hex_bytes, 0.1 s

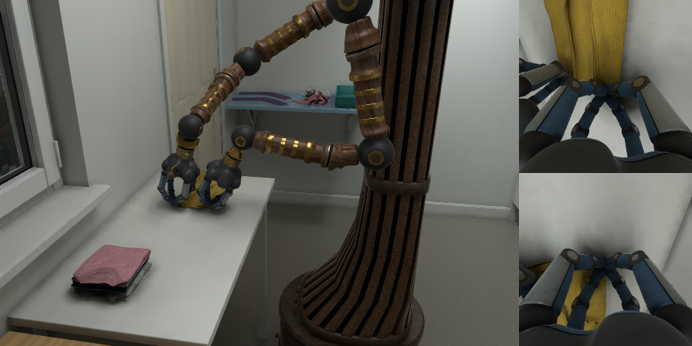R -308 700 1455, -28 96 4, -53 -18 83, 8, tips 0 -15 174, 10 -1 171, 0 12 171, -12 1 172. L -181 699 1428, -45 88 13, 75 30 59, 7, tips 0 15 174, 11 1 171, 1 -12 172, -13 -1 172. Base. Camera 1521, 0 38 92, 100 1 0

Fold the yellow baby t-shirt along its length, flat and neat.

7F78007FC800800800FFF8008167FA8008008007FF7EE7FE80F7FC7FD80180C801800800800FFF8007F07F97F07F97F8800800800800800800800800800
